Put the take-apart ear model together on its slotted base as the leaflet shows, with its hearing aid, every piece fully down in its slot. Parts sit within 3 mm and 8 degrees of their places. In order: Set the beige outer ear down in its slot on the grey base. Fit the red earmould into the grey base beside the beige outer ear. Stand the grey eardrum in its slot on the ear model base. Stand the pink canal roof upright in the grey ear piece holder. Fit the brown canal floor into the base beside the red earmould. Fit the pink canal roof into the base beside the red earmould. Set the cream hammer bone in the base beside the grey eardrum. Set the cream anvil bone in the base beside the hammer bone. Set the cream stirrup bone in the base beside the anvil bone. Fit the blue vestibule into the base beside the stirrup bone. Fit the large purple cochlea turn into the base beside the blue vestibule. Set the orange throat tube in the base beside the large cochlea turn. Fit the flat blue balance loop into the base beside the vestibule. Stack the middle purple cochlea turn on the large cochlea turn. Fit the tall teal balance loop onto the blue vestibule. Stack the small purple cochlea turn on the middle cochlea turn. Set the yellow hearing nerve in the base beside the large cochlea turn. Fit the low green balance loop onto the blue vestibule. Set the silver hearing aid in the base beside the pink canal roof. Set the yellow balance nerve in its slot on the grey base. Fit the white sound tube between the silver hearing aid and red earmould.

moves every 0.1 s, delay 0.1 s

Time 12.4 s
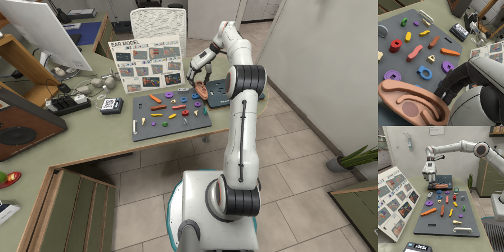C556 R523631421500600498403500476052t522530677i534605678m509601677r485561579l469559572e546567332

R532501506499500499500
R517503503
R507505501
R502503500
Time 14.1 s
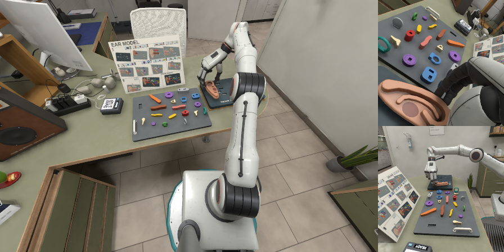C556 R535634423501600496403500476052t522530677i534605678m509601677r485561579l469559572e550575337

R500504499
R500503498
R500503499
R500503499
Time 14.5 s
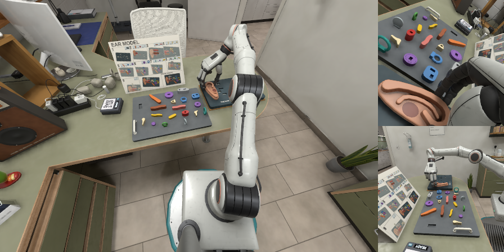C556 R535636423501600494403500476052t522530677i534605678m509601677r485561579l469559572e550576337

R500504499
R500503499
R501502499
hold
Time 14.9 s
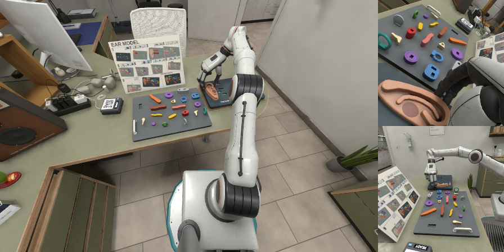C556 R535638423501600494403500476051t522530677i534605678m509601677r485561579l469559572e550576337

hold
Rt501516497i499492499m500493498
R500500499t500499500i500499500m500499500
Ri500501500m500501500
Rt500499500i500502500m500501500
R501500499501500500500t500499500i500502500m500502500
Rt500498500i500503500m500503500
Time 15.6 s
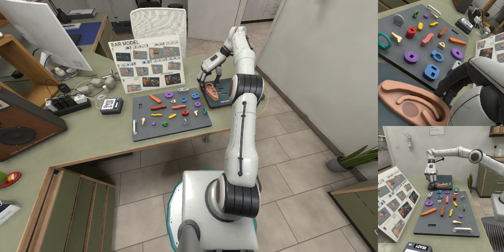C556 R535638423501600495403500476057t522527677i534608678m509604678r485561579l469559572e550575337

Rt500495500i500504500m500506500r500498505l501498504
Rl500498504
R500497498t500498500i499500500r500497510l501498508
R500493498r500499506l501499506
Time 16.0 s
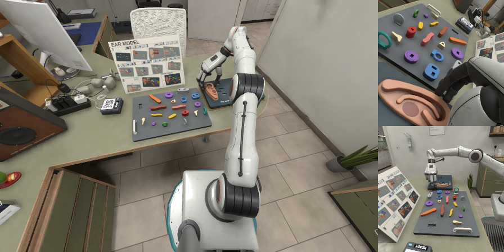C556 R535638423501600495403500476065t521523677i534611678m509609678r485558585l469557577e550575337

R500488499i500498500r500500505
R500484499r500500503l500500502
R500485499r500500503l500500503
R500490499
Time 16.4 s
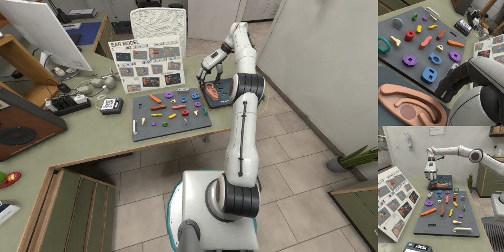C556 R535632423501600495403500476064t521523677i534609678m509609678r486558591l469556583e550575337

R500495499r500499502
Rl501499501
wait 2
Ri500501500m500499500
Rt500492501i498510502m499486494
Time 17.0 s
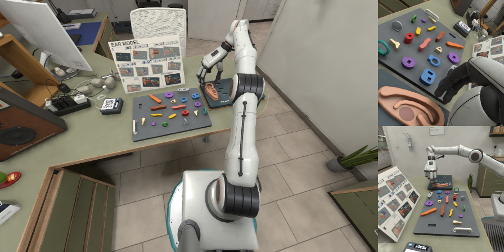C556 R535631423501600495403500476064t521523677i534609678m509609678r486557593l470555585e550575337

Rt500478502i494525502m498468475
Rt500472501i492529500m499458448
Rt500473498i492523497m501468443
Rt500481496i493515496m502487457
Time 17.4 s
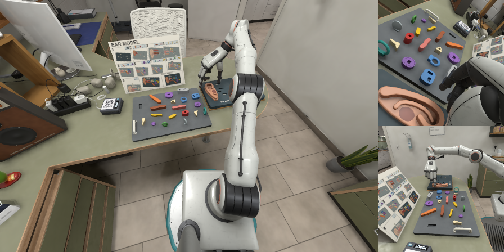C556 R535631423501600495403500476089t521492677i525642678m508562619r486557593l470555585e550575337

Rm501497484
Rm500500493
Rm500500497
R500498498500501500500t500510501i500496501
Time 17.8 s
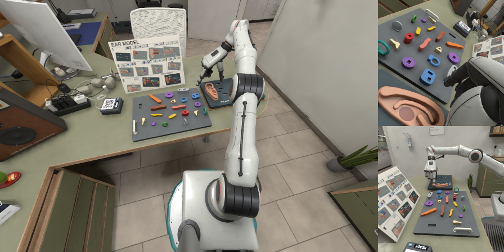C556 R535631423501600495403500476100t521484675i521648676m509562607r486557593l470555585e550575337

R498494496500503500500t500516502i500490502
R495491492500506500500t500516501i500489501
R492490486501510500500t500513500i500488500
R489492482501513500500t500512500i500489500
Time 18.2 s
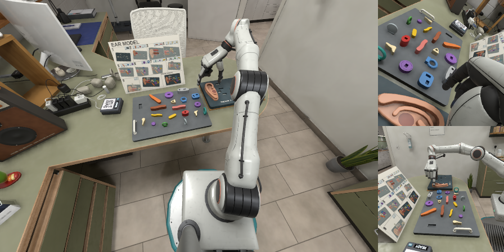C556 R533629420501600495401500485074t521503677i522635678m509562606r486557593l470555585e549565331

R486495479501516500500t500513500i500488500
R485498477501518500500t500514500i500487500
R484498476502518501500t500511500i500488500
R484498476502518501500t500509500i500488500
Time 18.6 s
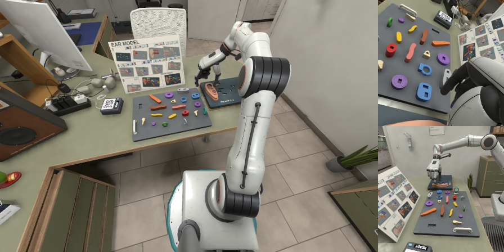C556 R525628410500600495401500514048t521520677i522617678m509562606r486557593l470555585e546548314

R485499476502518500500t500509500i500488500
R485499477502518500500t500508500i500488500
R485499477502518500500t500509500i500488500
R485499476501518500500t500509500i500490500
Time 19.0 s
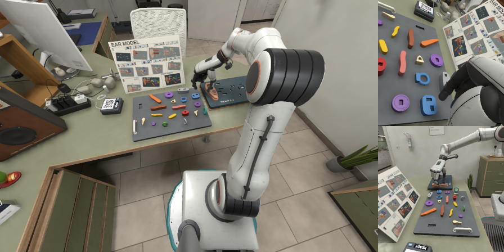C556 R519628400499600497409501541030t521530677i522602678m509562606r486557593l470555585e542537296

R485499476501517500500t500504499i500495499m500500499l500500499
R485499476502518500500t500499500i500499500l501500500
R484498477502518500500t500502500i500498500
R484498477501517500500t501510499i501491499m500500498r500500499l501500499
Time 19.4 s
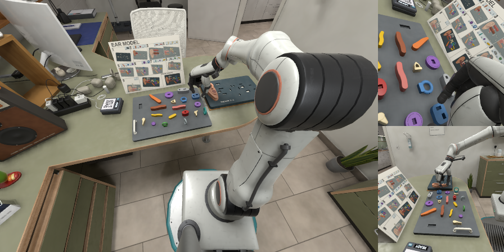C556 R512628392499600498421500562027t521532676i522599678m509562605r486557593l470555584e539531278

R485499477501517500500t500501500i499499500m500500501r500500501l500501500
R485499476501518500500t500503500i500498500m500500501r500500501
R485499477501518499500t499497501i499504501r500500501l500500501
R485499478501517499500
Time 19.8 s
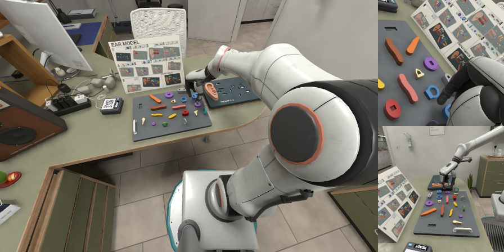C556 R505628381499600500444500583021t521537677i522597678m509561605r486557594l470556585e539529262

R485499478500516499500i499501500
R486499479500516500500
R486499481500515500500
R488500483500514500500
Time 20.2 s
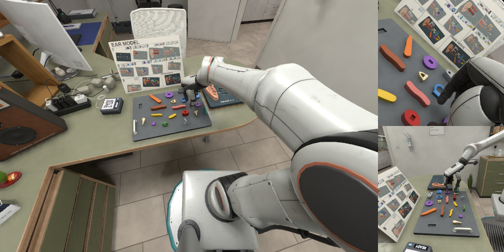C556 R499628373499600500465500593022t521536677i521597678m509561605r486557594l470555585e542530250

R489503485500512500500
R491508488500510500500
R495511492500507499500
R498510496
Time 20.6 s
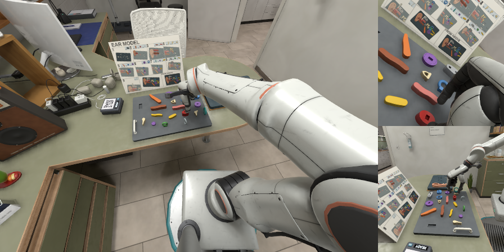C556 R495631368500600501477499597022t521536677i521597678m509561605r486557594l470555585e544530247

R499506498
hold
R501500500
hold
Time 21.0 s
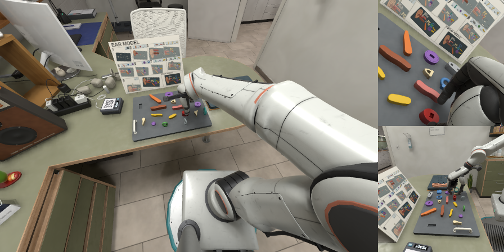C556 R495632368500600501477500597022t521536677i521597678m509561605r486557594l470555585e544530247

hold
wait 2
R501499501
hold
hold
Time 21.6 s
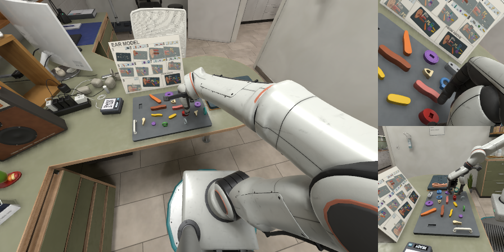C556 R495632369500600500477500597022t521536677i521597678m509561605r486557594l470555585e544530248

hold
R501504500t500502500i500499500
R501508500500501501500t501506499i501495499m500500499r500500499l500500499
R500513500t500503500i500498500m499500500l501500500
R500516500500501501500t500504499i500497499l501500499
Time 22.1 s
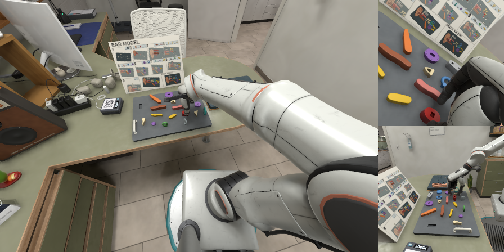C556 R495636369500600500478500598017t522540676i522594678m509561605r486557594l470555584e543530249

R501515499t500508498i500493498m500500496r500501497l501501497
R501511499500501500500t500502500i500497500m500501501r500500501l500500501
R501506500t500501501i499500501r500500501l500500501
Rt499496501i499504501
